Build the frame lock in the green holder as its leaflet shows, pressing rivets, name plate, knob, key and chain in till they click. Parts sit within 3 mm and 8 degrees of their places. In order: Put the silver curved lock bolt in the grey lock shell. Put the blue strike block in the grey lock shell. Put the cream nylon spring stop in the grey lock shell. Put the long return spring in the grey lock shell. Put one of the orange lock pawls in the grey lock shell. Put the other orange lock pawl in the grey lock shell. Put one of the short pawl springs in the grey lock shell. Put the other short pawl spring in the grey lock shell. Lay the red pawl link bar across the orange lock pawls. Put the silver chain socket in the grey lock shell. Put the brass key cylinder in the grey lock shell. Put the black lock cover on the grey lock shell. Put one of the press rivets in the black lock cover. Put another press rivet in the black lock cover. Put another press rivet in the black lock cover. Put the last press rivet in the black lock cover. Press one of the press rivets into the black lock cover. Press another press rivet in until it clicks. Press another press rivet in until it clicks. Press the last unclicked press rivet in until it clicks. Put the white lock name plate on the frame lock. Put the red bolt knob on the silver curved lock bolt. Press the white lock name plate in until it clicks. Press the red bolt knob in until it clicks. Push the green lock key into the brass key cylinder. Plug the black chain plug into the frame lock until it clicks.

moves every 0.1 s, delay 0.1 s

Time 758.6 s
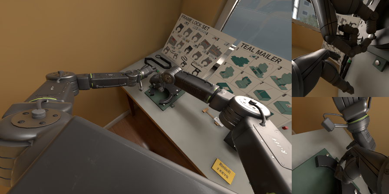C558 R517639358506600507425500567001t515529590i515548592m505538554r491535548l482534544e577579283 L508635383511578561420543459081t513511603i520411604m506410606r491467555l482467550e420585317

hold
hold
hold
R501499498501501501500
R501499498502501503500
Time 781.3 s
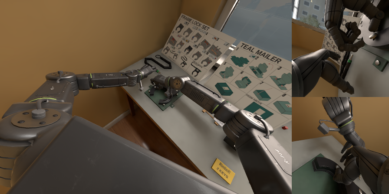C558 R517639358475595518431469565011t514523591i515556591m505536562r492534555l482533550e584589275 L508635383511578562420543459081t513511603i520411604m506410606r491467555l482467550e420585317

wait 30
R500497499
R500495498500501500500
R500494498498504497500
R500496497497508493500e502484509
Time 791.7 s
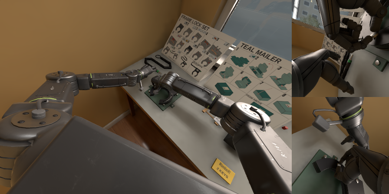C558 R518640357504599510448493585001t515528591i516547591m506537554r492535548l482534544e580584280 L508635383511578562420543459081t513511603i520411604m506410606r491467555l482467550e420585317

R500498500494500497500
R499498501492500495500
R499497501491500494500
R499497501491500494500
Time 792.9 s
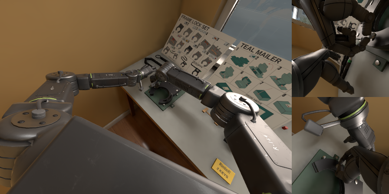C558 R517639358515598491448515584000t514532589i516545592m506537554r492536549l482535544e570578285 L508635383511578562420543459081t513511603i520411604m506410606r491467555l482467550e420585317

hold
hold
hold
hold
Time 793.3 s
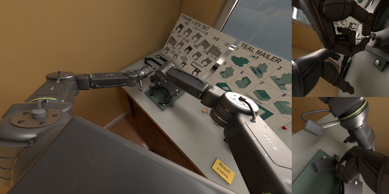C558 R517639358516598491448515584000t514532589i516545592m506537554r492536549l482535544e570578285 L508635383511578562420543459081t513511603i520411604m506410606r491467555l482467550e420585317

hold
hold
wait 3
Rt501503499i501495497
hold
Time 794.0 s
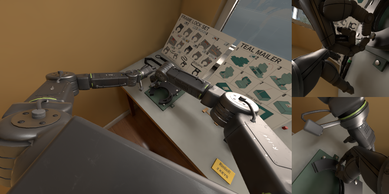C558 R517639358516598491448515584000t514532589i516545592m506537554r492536549l482535544e570578285 L508635383511578562420543459081t513511603i520411604m506410606r491467555l482467550e420585317

hold
Rt500503500
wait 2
Ri501497498
hold
Rt500501500i500498499
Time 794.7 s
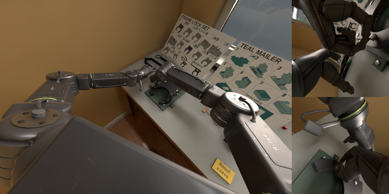C558 R517639358516598491448515584000t514534589i516542591m506537554r492536549l482535544e570578285 L508635383511578562420543459081t513511603i520411604m506410606r491467555l482467550e420585317

Rm500500501r500499501l500499501
Rm500500502
Rr500499501
Rr500500501l501500501
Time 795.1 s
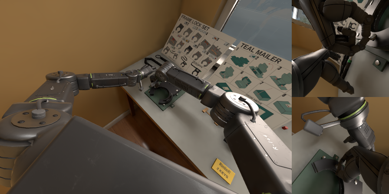C558 R517639358516598491448515584000t514534589i516543591m506537556r492535550l482534545e570578285 L508635383511578562420543459081t513511603i520411604m506410606r491467555l482467550e420585317

hold
hold
Rm500500501
hold
hold
Rt501500500
hold
hold
hold
Rt500502500
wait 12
Rt500501499
hold
hold
hold
hold
hold
hold
hold
hold
hold
hold
Lm500501500
Li498500500m499512500
Li496500500m498534491
Li494500500m499548471
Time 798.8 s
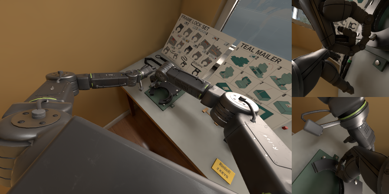C558 R517639358516598491448515584000t514533589i516542591m506537557r492535550l482534546e570578285 L508635383511578562420543459081t513511603i519410604m505417606r491467555l482467550e420585317

Li495501500m501539460
Lm501519468
Lm501505484
Lm500501495
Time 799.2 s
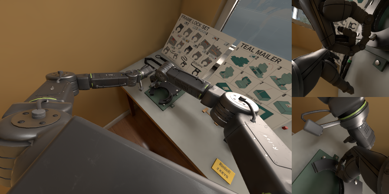C558 R517639358516598491448515584000t514533589i516542591m506537557r492535550l482534546e570578285 L508635383511578562420543459061t513511603i513411604m505463566r491467555l482467550e420585317

Lm500500498
Lt500496501i500501500
R502496499502500500500 Lt500490499i500506501m500500499
R503493499505500499500 Lt500486495i500511496
R503493499 Lt500485489i500511491
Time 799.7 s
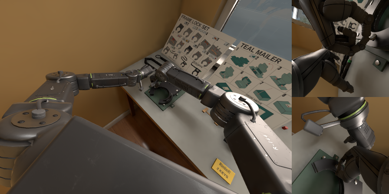C558 R517638358515598492448515584000t514533589i516542591m506537557r492535550l482534546e570578285 L508635383511578561420543459055t513507604i513415605m505463563r491467555l482467550e420585317

Lt500488488i500509488
Lt500489492i500508489
Lt500489496i500510494
Lt501490498i501510497
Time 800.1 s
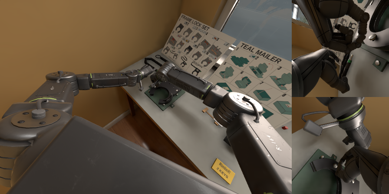C558 R518637359516599496448512585000t514533589i516542591m506537557r492535550l482534546e572578285 L508635383511578562420543459030t513489592i513429594m505463563r491467555l482467550e420585317

Lt501489499i501509499
R503496499503500500500 Lt501494500i501504500
R505492500507501499500 Lt500502500i500502499m500500499
R509487502511501498500 Lt499506500i500503500m501500500
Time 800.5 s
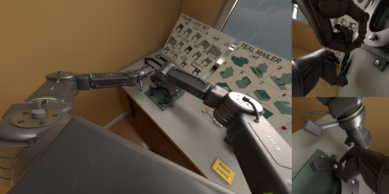C558 R518637359516599496448512585000t514533589i516542591m506537557r492535550l482534546e572578285 L508635383511578561420543459013t514477590i514440591m505463563r491467555l482467550e420585317

R513485503515502498500 Lt500501500i500505500m501500500
R518487506519503497500 Lt500497500m500500501
R523491508522504497500 Lm499500500
R526495510523505496500 Lt500497500i500501500
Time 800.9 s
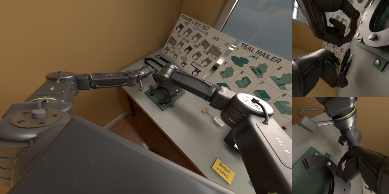C558 R522632361519597511451500587000t514533589i516542591m506537557r492535550l482534546e578577283 L508635383511578562420543459013t514480591i514445591m506463562r491467555l482467550e420585317

R528498511523505496500 Lt500498499i500503499m500500499
R529500511523506495500 Lt500501500i500501500m501500500
R529502511523507495500 Lt500500499i500501500m500500501
R528504511522508495500 Lt501496499i501503499m500500499r500500499l500500499
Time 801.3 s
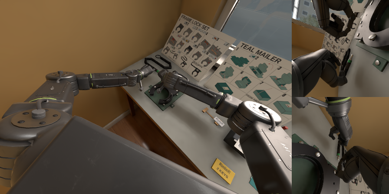C558 R531631365525590535455479587000t514533589i516542591m506537557r492535550l482534546e584582278 L508635383511578561420543459009t514477590i515447591m505464562r491467555l482467550e420585317

R525506510520507496500e500522487 Lt501499500i500499500m499500500r501500500l500500501
R521508508517507496500e497519490 Lt501499501
R516508506514506497500 Lt500501501m500500501r500500501
R511507504511504498500
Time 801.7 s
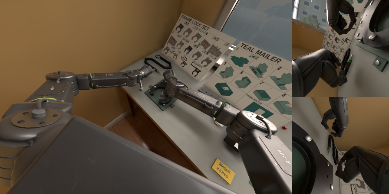C558 R540633370533579552461461583000t514533589i516542591m506537557r492535550l482534546e585589274 L508635383511578561420543459008t515475590i515446591m505464562r492467555l482467550e420585317

R508505502508503498500
hold
R503501500 Ll500500499
hold
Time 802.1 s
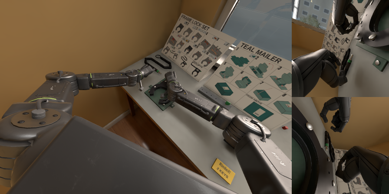C558 R543634371537572558463454581000t514533589i516542591m506537557r492535550l482534546e584593272 L508635383511578561420543459009t515476591i515446591m505464562r492467556l482467551e420585317

hold
hold
L502495495498502502500
L504491490496504504500
L506489484494507507500
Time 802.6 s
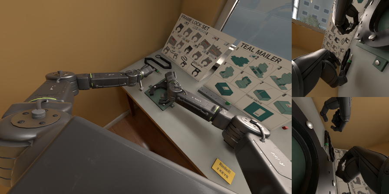C558 R543634372537572559463453581000t514533589i516542591m506537557r492535550l482534546e584593272 L508634383511578561419543459009t515476591i515446591m505464563r492467556l482467550e420584317

L508489478492510509500
L510492472490512510500
L511495468489513512500
L512498465489513513500
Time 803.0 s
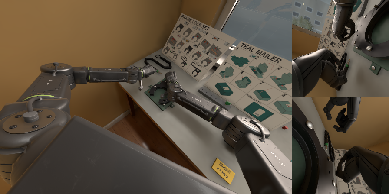C558 R543634372537572559463453580000t514533589i516542591m506537557r492535550l482534546e584593272 L511631377509584554412532465009t515476591i515446591m505464563r492467556l482467550e420576321

L512501465489512514500
L511505468490511513500
L510508473491510512500
L509510478492509511500
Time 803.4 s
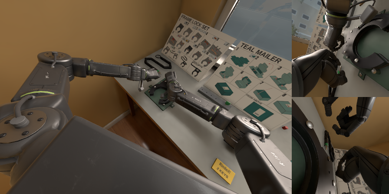C558 R543634372537572559463453581000t514533589i516542591m506537557r492535550l482534546e584593272 L514632365503591542404515475009t515476591i515446591m505464563r492467556l482467550e423568325

L507511483494507509500e518488510
L505509487495505507500e515491508
L503506491497503504500
L502503494498502503500
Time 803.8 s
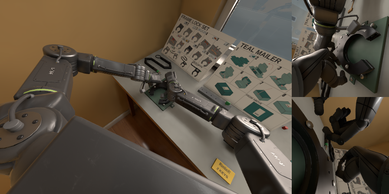C558 R543635372537572559463453580000t514533589i516542591m506537557r492535550l482534546e584593272 L516636359496593535402503483009t515476591i515446591m505464563r492467556l482467550e428565328

L501501497
hold
hold
hold
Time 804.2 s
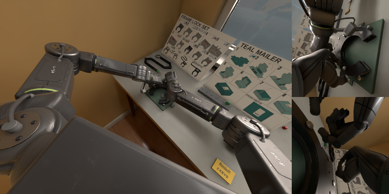C558 R543634372537572559463453581000t514533589i516542591m506537557r492535550l482534546e584593272 L517637358494594534401500484009t515476591i515446591m505464563r492467556l482467550e429564329

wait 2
L501501499
L501503498
L501505498
L501506498
L501505499
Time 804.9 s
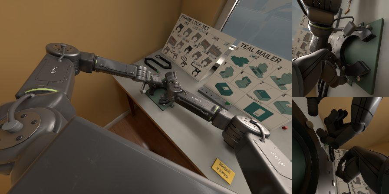C558 R543634372537572559463453581000t514533589i516542591m506537557r492535550l482534546e584593272 L517638358494594534401500484009t515476591i515446591m505464563r492467556l482467550e429565329

L500504499
hold
hold
hold
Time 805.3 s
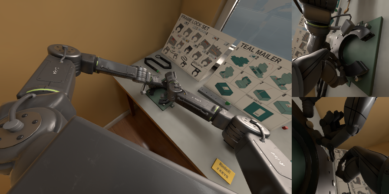C558 R543634372537572559463453581000t514533589i516542591m506537557r492535550l482534546e584593272 L517640358494594534401500484009t515476591i515446591m505464563r492467556l482467550e430566329

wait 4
Lt500495500i500504501
hold
Li501505500
Li501506500
